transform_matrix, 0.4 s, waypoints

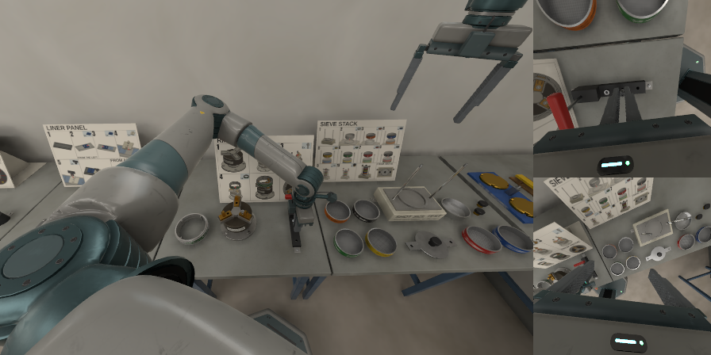R 704 -97 473, 0 0 -100, 0 -100 0, 128. L 480 106 51, 0 0 -100, -83 -55 0, 12. Base. Camera 127 40 681, 60 34 -72, 49 -87 0
right matrix: 1.000 0.001 -0.003 0.704 0.001 -1.000 -0.002 -0.097 -0.003 0.002 -1.000 0.473; gripper: 0.128
left matrix: 0.554 -0.833 0.002 0.480 -0.833 -0.554 0.000 0.106 0.001 -0.002 -1.000 0.051; gripper: 0.012
base: 0.000 0.000 0.000

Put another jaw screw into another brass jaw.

right matrix: 1.000 0.001 -0.001 0.704 0.001 -1.000 -0.001 -0.097 -0.001 0.001 -1.000 0.473
left matrix: 0.686 -0.727 0.005 0.452 -0.727 -0.686 0.001 0.169 0.003 -0.005 -1.000 0.150; gripper: 0.000
